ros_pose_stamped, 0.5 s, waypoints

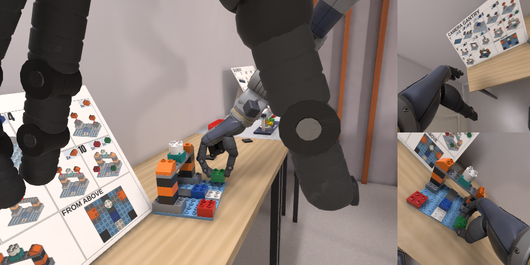R 400 -183 41, 0 0 -100, 100 -6 0, 25, tips 16 27 124, 23 67 125, 6 67 125, -10 43 56, -22 42 51. L 349 310 259, 0 0 -100, -100 0 0, 96, tips 15 12 123, 21 -106 124, 4 -106 125, -13 -107 122, -28 -104 102. Base. Camera 312 394 296, 21 -94 -26, -98 -21 -5
right_pose: {position: {x: 0.4001, y: -0.1830, z: 0.0411}, orientation: {x: 0.727, y: 0.687, z: 0.000, w: 0.000}}
right_gripper: {position: 0.0254}
right_thumb: {thumb_x: 0.0158, thumb_y: 0.0267, thumb_z: 0.1239}
right_index: {index_x: 0.0235, index_y: 0.0671, index_z: 0.1249}
right_middle: {middle_x: 0.0061, middle_y: 0.0671, middle_z: 0.1247}
right_ring: {ring_x: -0.0100, ring_y: 0.0431, ring_z: 0.0555}
right_little: {little_x: -0.0218, little_y: 0.0418, little_z: 0.0508}
left_pose: {position: {x: 0.3487, y: 0.3101, z: 0.2594}, orientation: {x: 0.707, y: -0.707, z: -0.001, w: 0.001}}
left_gripper: {position: 0.0960}
left_thumb: {thumb_x: 0.0150, thumb_y: 0.0120, thumb_z: 0.1231}
left_index: {index_x: 0.0211, index_y: -0.1057, index_z: 0.1242}
left_middle: {middle_x: 0.0040, middle_y: -0.1062, middle_z: 0.1253}
left_ring: {ring_x: -0.0126, ring_y: -0.1069, ring_z: 0.1215}
left_little: {little_x: -0.0282, little_y: -0.1044, little_z: 0.1022}
base: {forward: 0.0000, left: 0.0000, turn_left: 0.000}

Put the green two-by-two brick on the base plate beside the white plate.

right_pose: {position: {x: 0.3998, y: -0.1834, z: 0.0364}, orientation: {x: 0.726, y: 0.688, z: 0.000, w: 0.000}}
right_gripper: {position: 0.0105}
right_thumb: {thumb_x: 0.0199, thumb_y: 0.0598, thumb_z: 0.1108}
right_index: {index_x: 0.0218, index_y: 0.0494, index_z: 0.1192}
right_middle: {middle_x: 0.0054, middle_y: 0.0513, middle_z: 0.1181}
right_ring: {ring_x: -0.0101, ring_y: 0.0434, ring_z: 0.0553}
right_little: {little_x: -0.0213, little_y: 0.0413, little_z: 0.0516}
left_pose: {position: {x: 0.3489, y: 0.3100, z: 0.2594}, orientation: {x: 0.707, y: -0.707, z: -0.001, w: 0.001}}
base: {forward: 0.0000, left: -0.0001, turn_left: 0.000}
